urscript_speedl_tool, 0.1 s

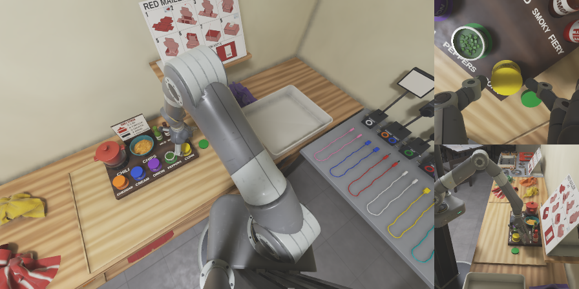R -178 835 480, 0 100 0, 22 0 97, 67, tips 0 -46 176, 30 122 160, 0 44 178, -30 121 160. Base. Camera 921, 0 86 51, 100 0 0

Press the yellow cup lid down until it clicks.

speedl(in_tool([0.000, 0.000, -0.040, 0.00, 0.00, 0.00]), a=5)
rq_move(140)
set_thumb([0.000, 0.000, 0.000])
set_index([0.000, 0.000, 0.000])
set_middle([0.000, 0.000, 0.000])
set_ring([0.000, 0.000, 0.000])
set_base([0.000, 0.000, 0.00])
